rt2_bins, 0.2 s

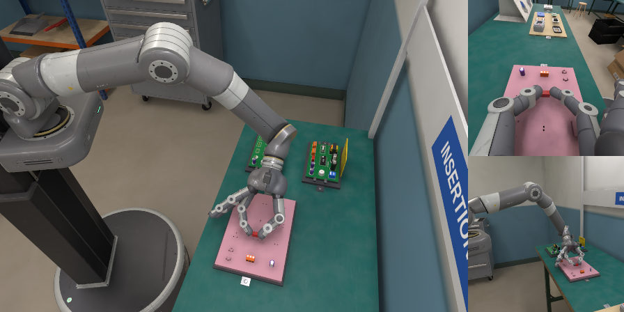R 603 -248 55, -34 -78 -53, -92 38 3, 13, tips 0 -19 175, 30 123 158, 0 17 177, -30 124 158. Camera 539 -675 811, 2 69 -73, 100 -8 -4

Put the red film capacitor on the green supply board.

0 130 147 139 127 128 151 255 128 128 128 128 128 128 128 128 128 128 128 128
